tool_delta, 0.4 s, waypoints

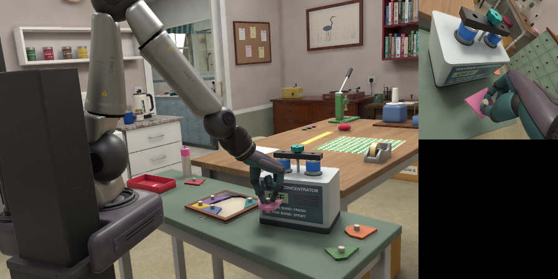R 122 333 875, 0 100 0, 98 0 19, 2, tips 15 34 125, 16 59 125, 7 44 67, -10 41 60, -21 40 54. Camera 451, -2 19 98, 100 8 0

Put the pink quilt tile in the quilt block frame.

R546473456500500510498t501507498i501493498m500500499r500500500l500501499
